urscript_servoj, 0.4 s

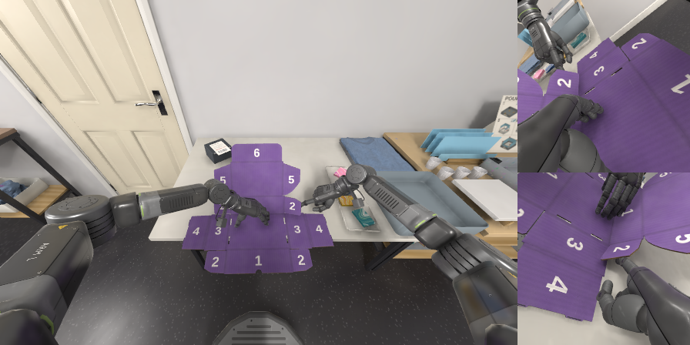R joints 51 43 -53 74 85 -71 -60, 507 -261 806, -3 -14 -99, 23 96 -14, 0, tips 32 78 95, 26 143 97, 5 40 64, -10 38 59, -22 37 54. L joints 69 31 -94 86 95 -41 -40, 451 27 795, 1 -2 -100, -10 99 -2, 96, tips 15 13 123, 21 -106 124, 5 -105 124, -13 -107 122, -28 -104 102. Torso joints 311. Base. Head 0 41. Camera 88 -1 1408, 73 0 -68, 0 -100 0
servoj([0.8839, 0.7482, -0.9247, 1.2865, 1.4876, -1.2471, -1.0386]) # right
rq_move(255) # right
set_thumb([0.032, 0.078, 0.095]) # right
set_index([0.026, 0.143, 0.097]) # right
set_middle([0.005, 0.040, 0.064]) # right
set_ring([-0.010, 0.038, 0.059]) # right
set_little([-0.022, 0.037, 0.054]) # right
servoj([1.2077, 0.5377, -1.6407, 1.4987, 1.6653, -0.7075, -0.6906]) # left
rq_move(0) # left
set_thumb([0.015, 0.013, 0.123]) # left
set_index([0.021, -0.106, 0.124]) # left
set_middle([0.005, -0.105, 0.124]) # left
set_ring([-0.013, -0.107, 0.122]) # left
set_little([-0.028, -0.104, 0.102]) # left
set_torso([0.311])
set_base([0.000, 0.000, 0.0000])
set_head([0.0008, 0.7208])

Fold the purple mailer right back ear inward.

servoj([0.9150, 0.8000, -0.9965, 1.6329, 1.2700, -1.3455, -0.4781]) # right
set_thumb([0.032, 0.078, 0.094]) # right
set_index([0.028, 0.145, 0.095]) # right
set_ring([-0.010, 0.037, 0.060]) # right
servoj([1.2095, 0.5263, -1.6541, 1.4860, 1.6539, -0.7187, -0.6758]) # left
set_thumb([0.016, 0.012, 0.124]) # left
set_middle([0.003, -0.108, 0.126]) # left
set_ring([-0.012, -0.107, 0.122]) # left
set_little([-0.029, -0.105, 0.102]) # left
